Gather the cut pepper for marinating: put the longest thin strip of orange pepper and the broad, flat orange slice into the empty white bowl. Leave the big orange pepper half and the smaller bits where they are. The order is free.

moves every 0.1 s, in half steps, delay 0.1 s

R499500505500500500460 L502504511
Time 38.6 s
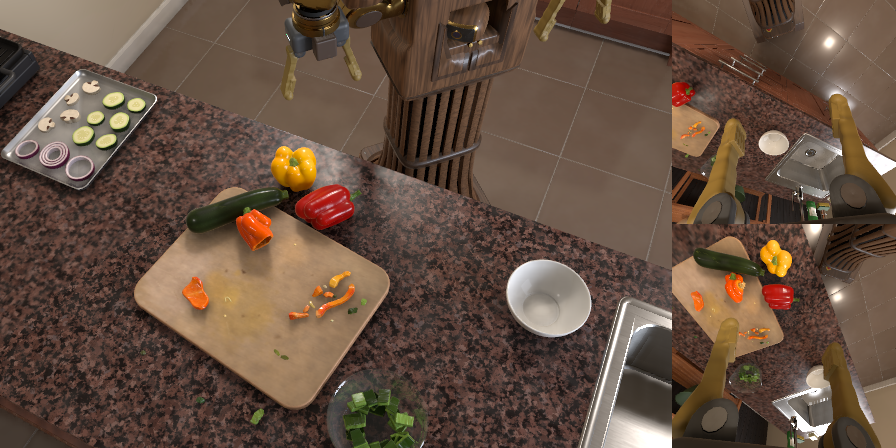C559 R489692426500600500595500532100e509657500 L594691454500600500595500533100e609666525

R493506500497510499460
R481518491494524497460
R471532482490538494465
R464538479487546494500
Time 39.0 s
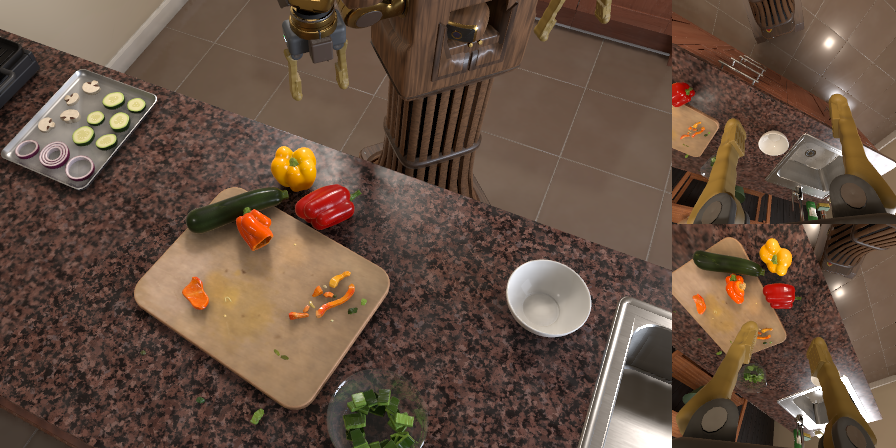C559 R487694425502600498597499523046e509658500 L594690454500600500595500533100e609666525

R462540478486550492500
R462540478486550492500
R462538478487550489500
R461540477488550488500
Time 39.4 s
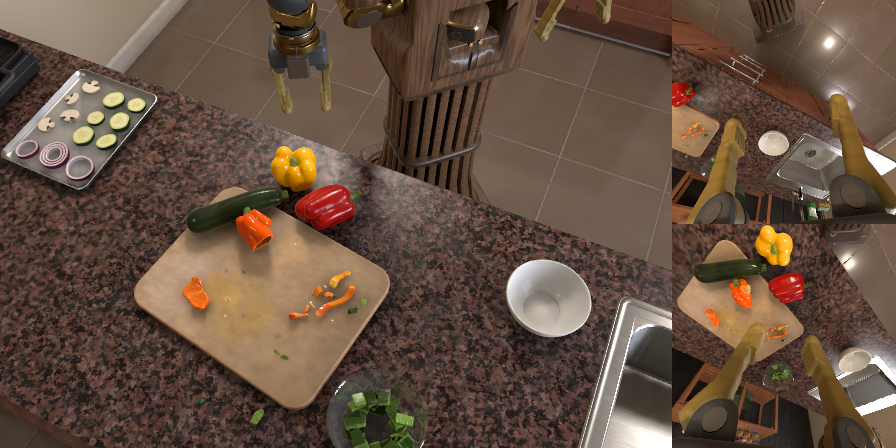C559 R481701420505599490600495496046e507658499 L594690454500600500595500533100e609666525

R461540477488550488500
R461540477488550488500
R462538478488550488500
R462538478489548486500
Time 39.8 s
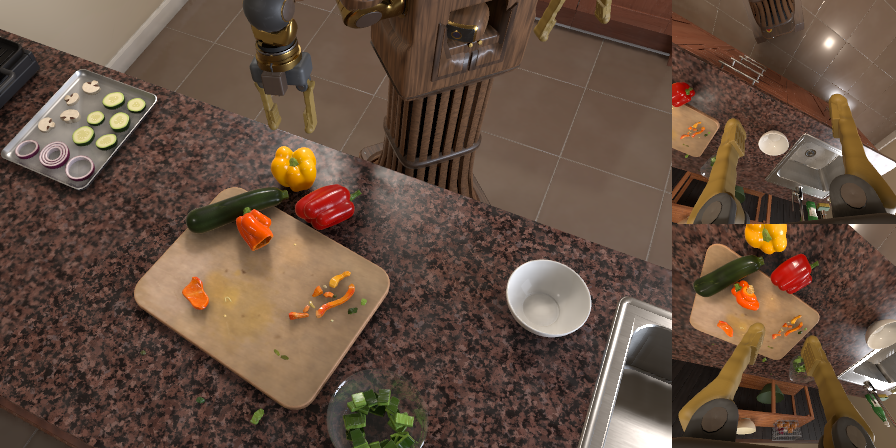C559 R475707416508598482594487470046e505659497 L594690454500600500595500533100e609666525

R461538477488548484500
R461540477490548483500e487530447
R461540477490548483500
R462540478492548482500
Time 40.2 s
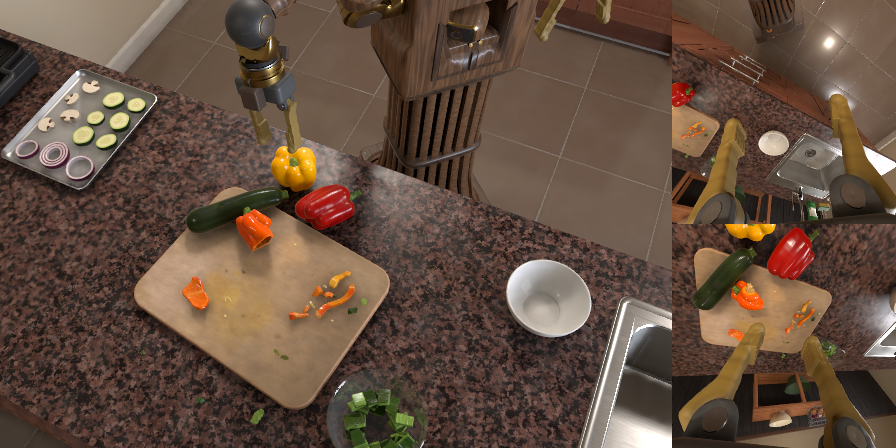C559 R469714412511596474581477447046e502660494 L594690454500600500595500533100e609666525

R462538478492548482500
R461538477491548480500
R461538477492548479500
R461538477491548477500
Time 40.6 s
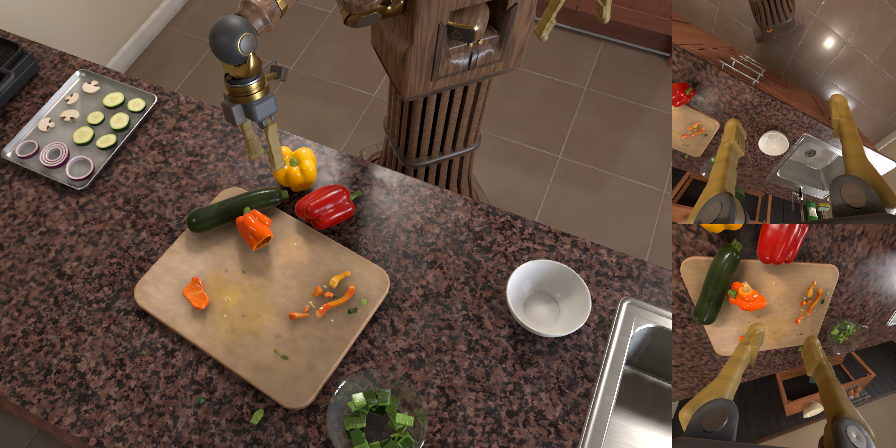C559 R463720407513593467562466429046e499663491 L594690454500600500595500533100e609666525

R462538478493546476500 L501504509
R462538478493546476500
R462538478493546476500
R461538477492546475500
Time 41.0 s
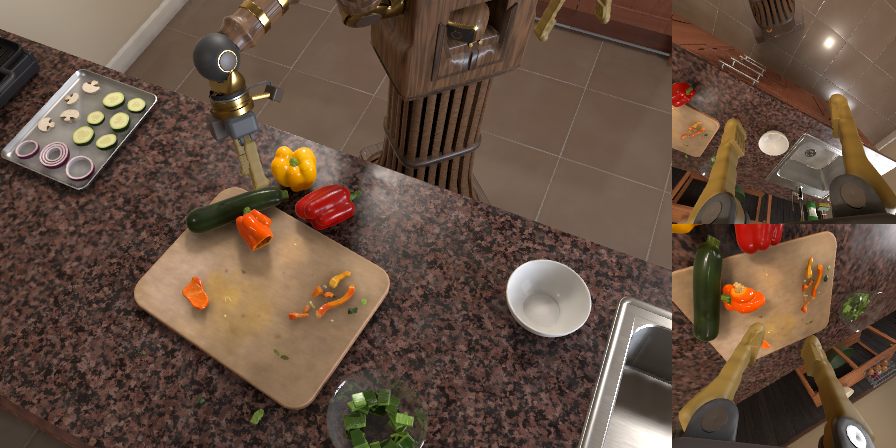C559 R457726403516590460537457418046e494665487 L594690454500600500595500533100e609666525

R461538477494544474500
R462538478493544472500
R461538477494544471500
R462538478494544471500
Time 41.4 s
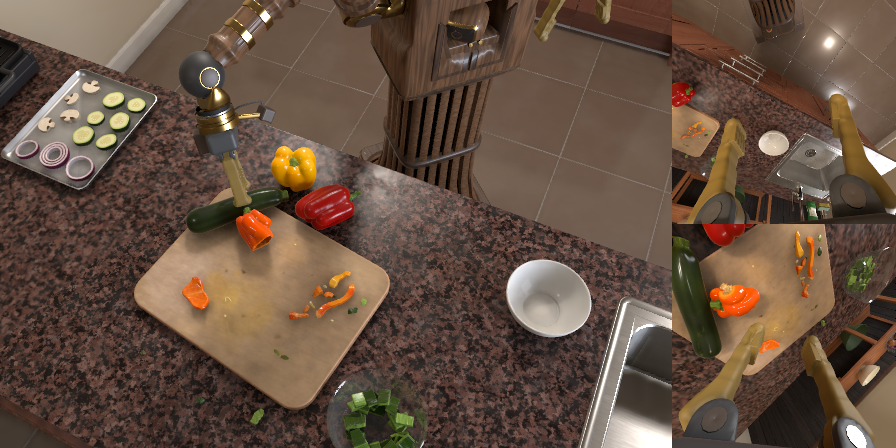C559 R451733399519586453509450414046e488669484 L594690454500600500595500533100e609666525

R461538477496542470500
R462538478496542470500e470554453
R462538478495540468500e470556453
R462538478495540468500
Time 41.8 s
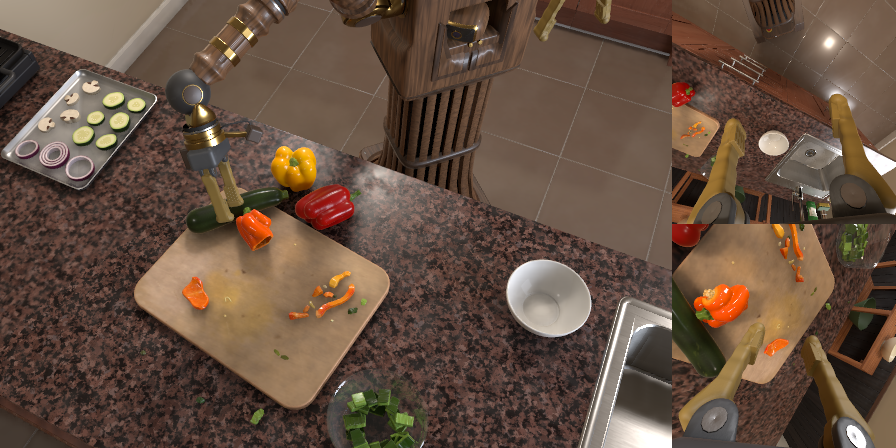C559 R444740394522581446477450416046e482674481 L594690454500600500595500533100e609666525

R461538477497540467500
R462538478497540467500
R462536478496540465500
R462536478497538464500
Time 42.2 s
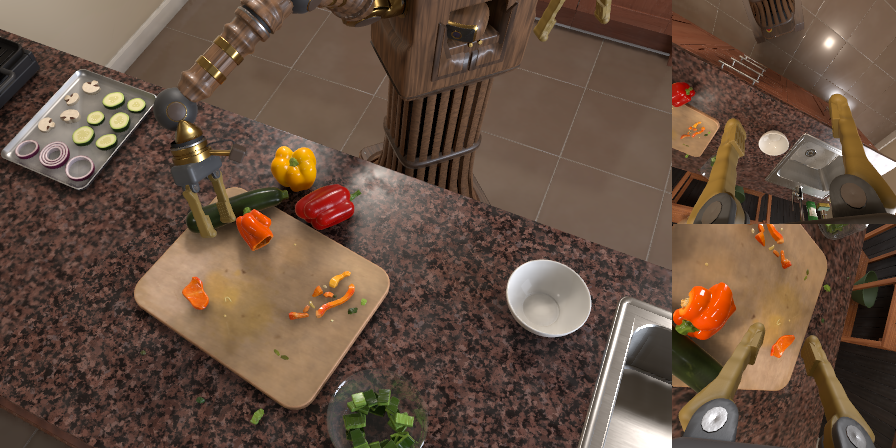C559 R439745390524576440454455424046e475680478 L594691454500600500595500533100e609666525

R462536478497538464500
R460538480497536464500
R462538478496536463500
R461536481498536462500
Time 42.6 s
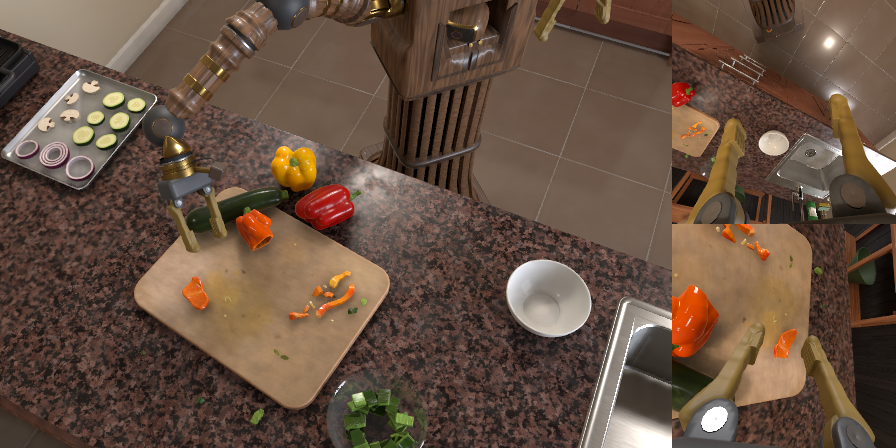C559 R432752386526571434431466436046e468688476 L594691454500600500595500533100e609666525

R461536481498534462500
R463536480499534459500
R463536480499534459500
R464534482499532459500
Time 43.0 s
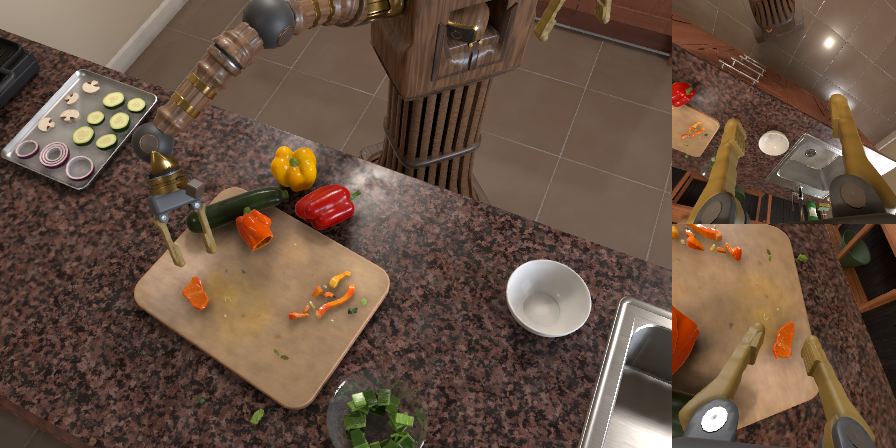C559 R426758382529565429415484450046e461698474 L594690454500600500595500533100e609666525

R471526487500526468500
R484516496499516479500
hold
R499500505
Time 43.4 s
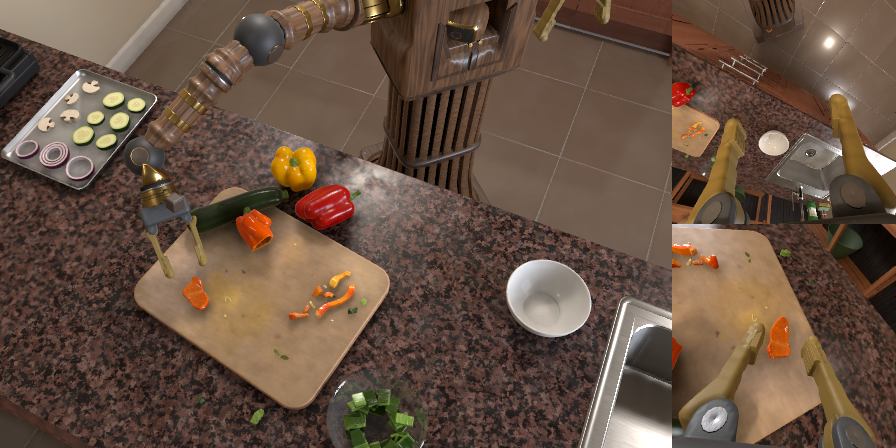C559 R423762380530561426408497460046e457705474 L594690454500600500595500533100e609666525

hold
hold
R504498502
R512510486
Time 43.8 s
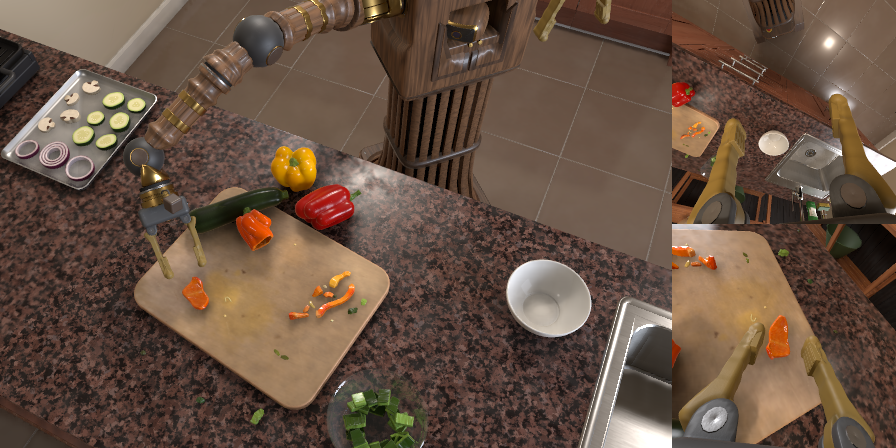C559 R422762379530560426408497461046e457705474 L594690454500600500595500533100e609666525

R520524467499502498500
R524538458501504497500
R524546462
R519548477
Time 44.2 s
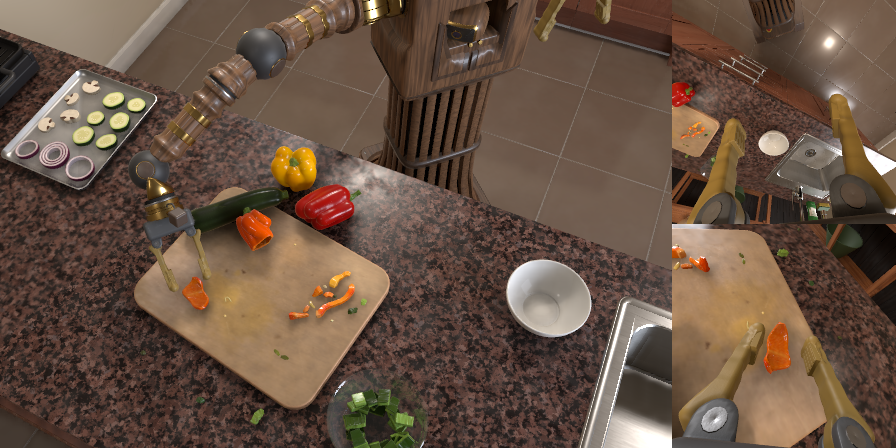C559 R425767373529560426408498462046e458713470 L594691454500600500595500533100e609666525

R514546492
R508540502
R506530506
R505516509
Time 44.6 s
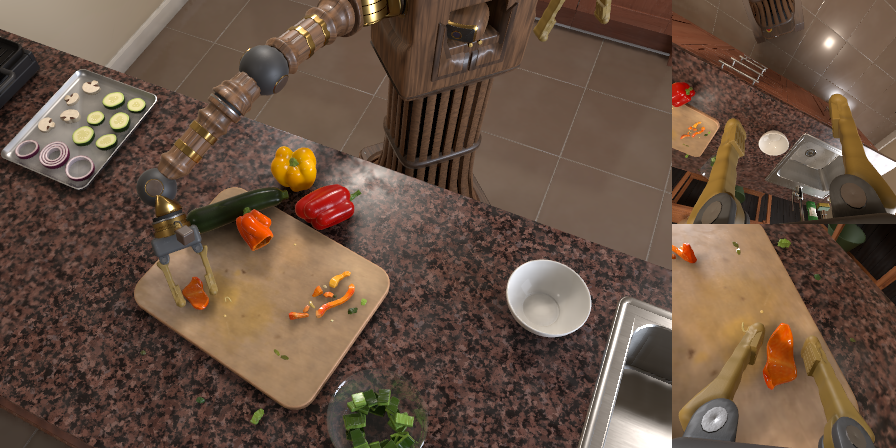C559 R426774370529560426407498462046e458720468 L594690454500600500595500533100e609666525

hold
R504500511
R504498511500500500481
hold
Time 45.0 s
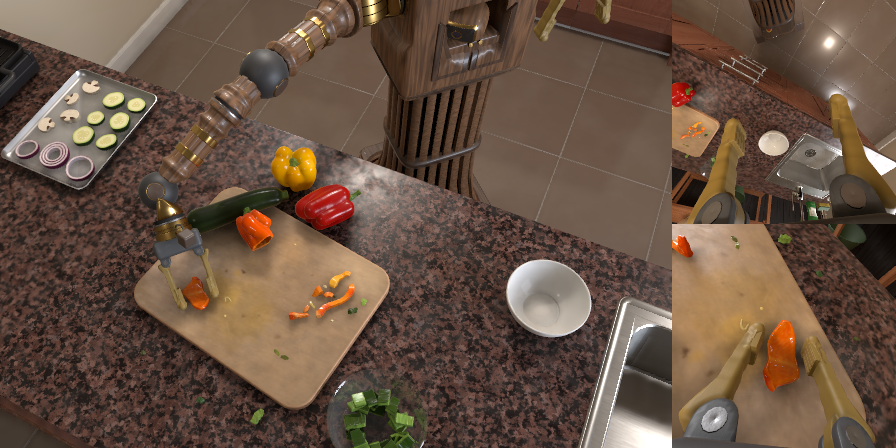C559 R426775370529560426408498462046e458721468 L594690454500600500595500533100e609666525

hold
hold
hold
hold
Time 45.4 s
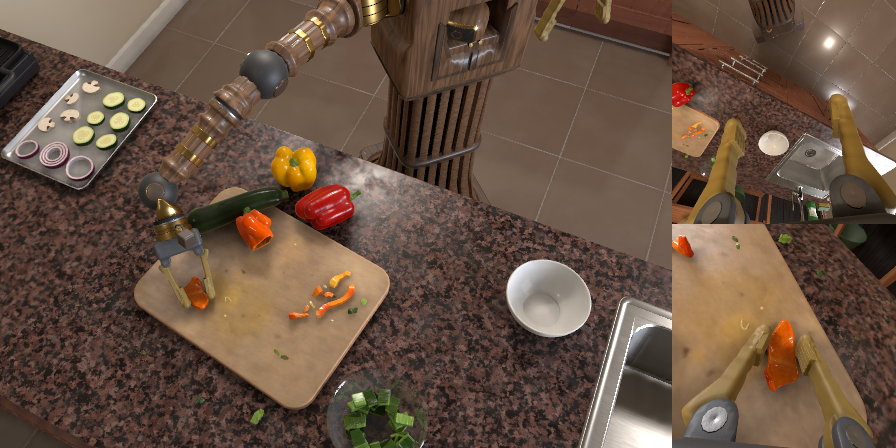C559 R426776370530560426408499462031e458721468 L594691454500600500595500533100e609666525

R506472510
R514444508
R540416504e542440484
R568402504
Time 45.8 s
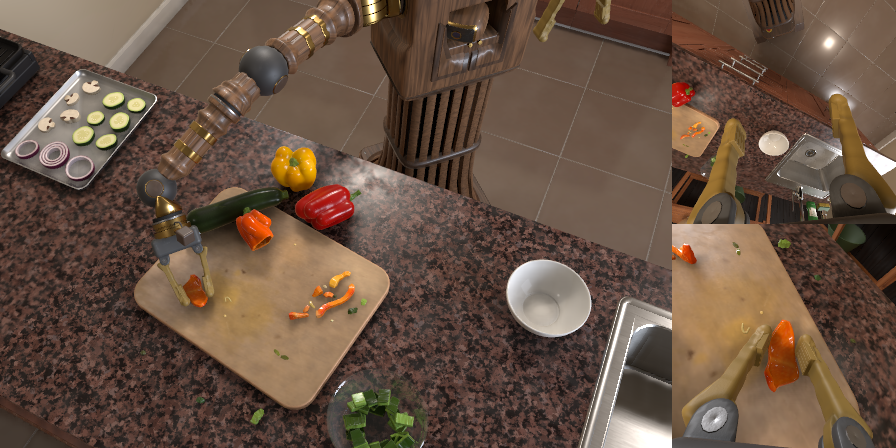C559 R428770370530560426408498462030e459715469 L594690454500600501595500533100e609666525

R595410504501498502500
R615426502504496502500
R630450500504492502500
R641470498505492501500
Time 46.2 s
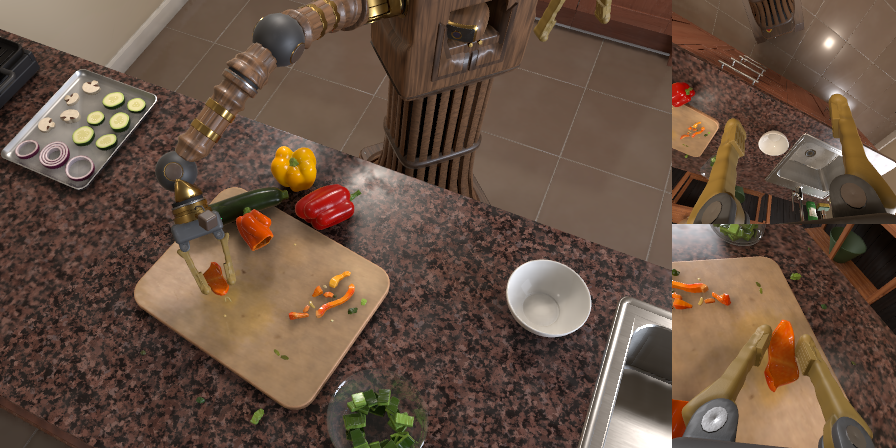C559 R444758369530561427408498460030e470696469 L594690454500600501595500533100e609666525

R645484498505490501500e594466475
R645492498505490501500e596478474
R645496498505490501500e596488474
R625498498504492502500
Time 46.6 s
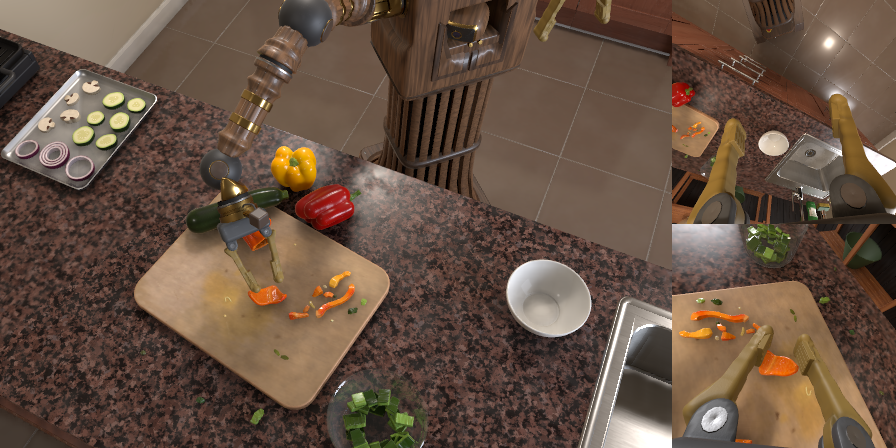C559 R467756368533563430410498456027e483687469 L594691454500600501595500533100e609666525

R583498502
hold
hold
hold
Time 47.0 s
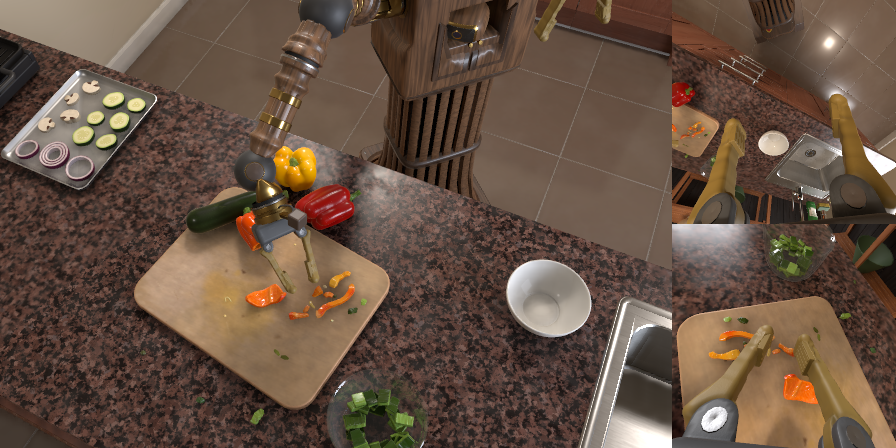C559 R478756368534564432411498454027e489685469 L594690454500600500595500533100e609666525

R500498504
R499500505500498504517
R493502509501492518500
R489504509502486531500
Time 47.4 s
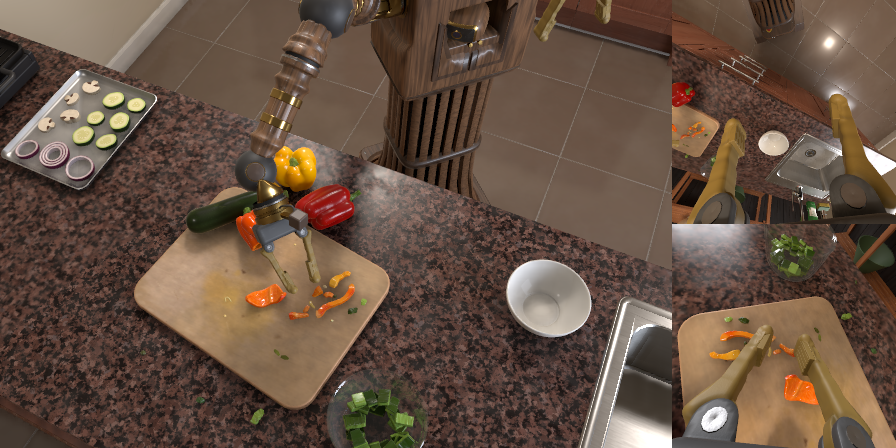C559 R478756368533566432412496453041e490685469 L594690454500600500595500533100e609666525

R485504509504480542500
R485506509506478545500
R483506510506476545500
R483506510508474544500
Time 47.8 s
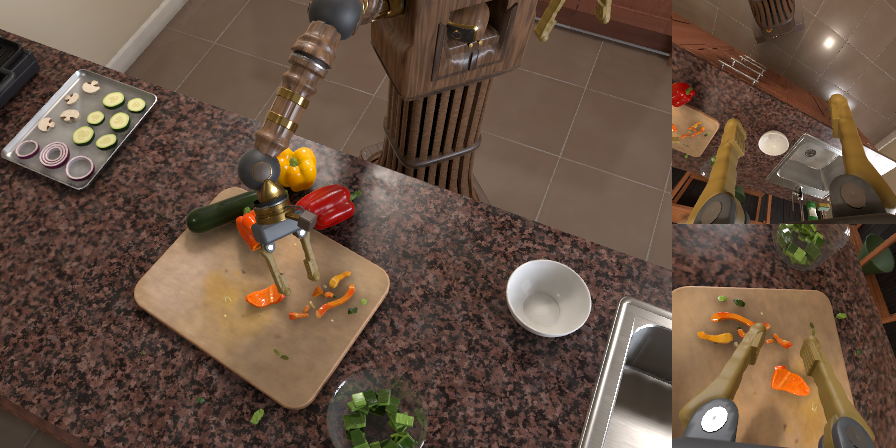C559 R475757368525574437421478443044e494685467 L594690454500600500595500533100e609666525

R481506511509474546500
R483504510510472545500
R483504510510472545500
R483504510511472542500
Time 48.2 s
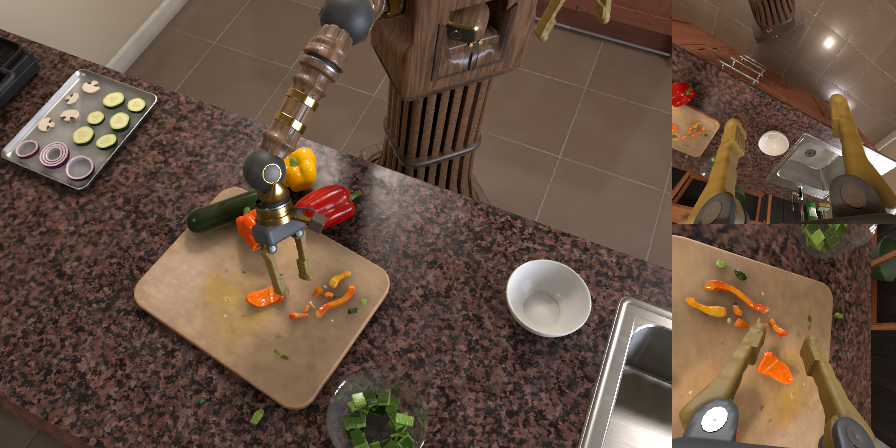C559 R473759369515582444438464430044e499687466 L594690454500600500595500533100e609666525

R481504511513472541500
R481506511514470540500
R483504510514470540500
R484506512516470539500
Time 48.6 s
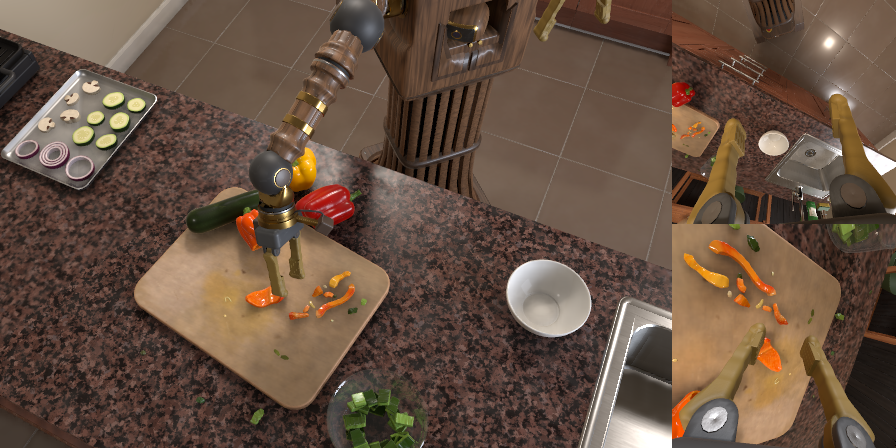C559 R470760370504588452460457419044e503689464 L594690454500600500595500533100e609666525

R484504512516470539500
R482504513518468538500
R482504513520468537500
R481504511520468537500
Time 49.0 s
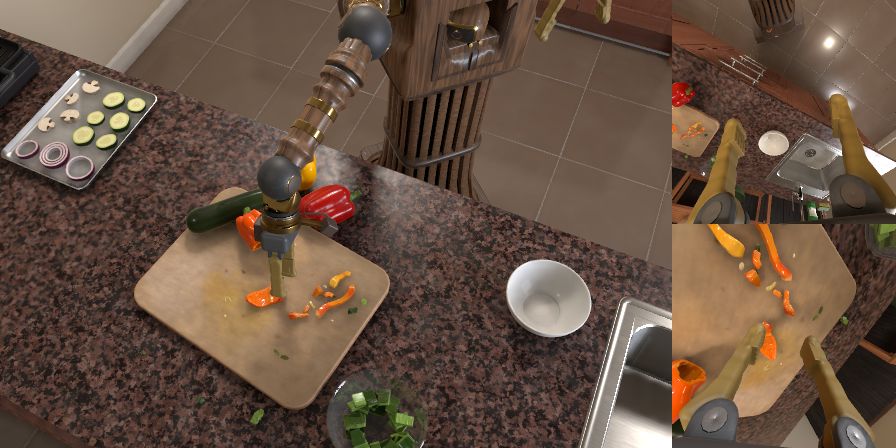C559 R467761371492592460484460410044e506693462 L594690454500600500595500533100e609666525

R484504512521468536500
R484506512522468533500
R484504512522468533500
R482506513524468532500
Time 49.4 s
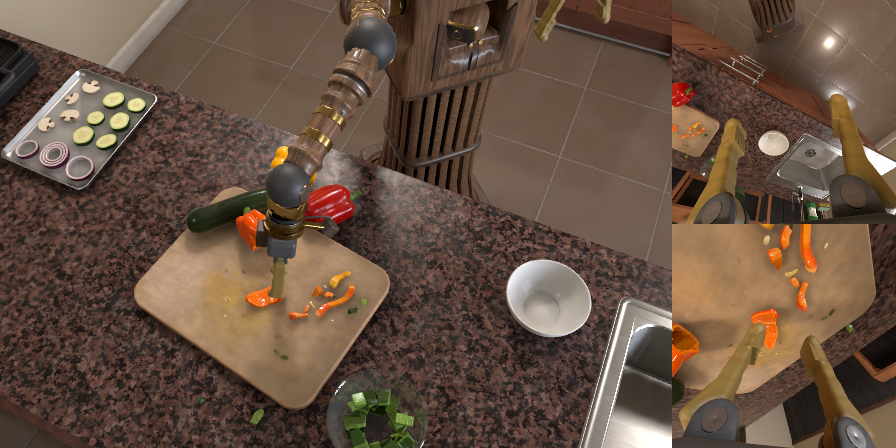C559 R465762372481593469507470405044e508697459 L594690454500600500595500533100e609666525

R483504515526466531500
R483504515527466530500
R484504516527468530500
R486504515525472527500
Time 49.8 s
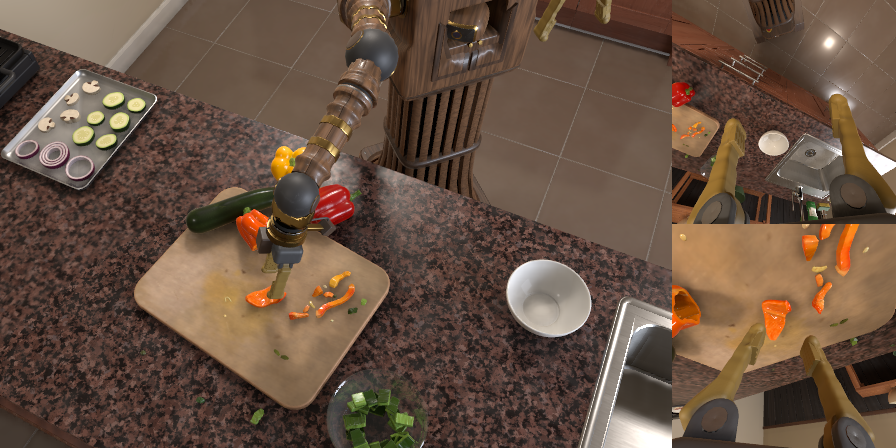C559 R462763373469593478529487405044e508702457 L594690454500600500595500533100e609666525

R489502513518480519500
R495500512
hold
hold
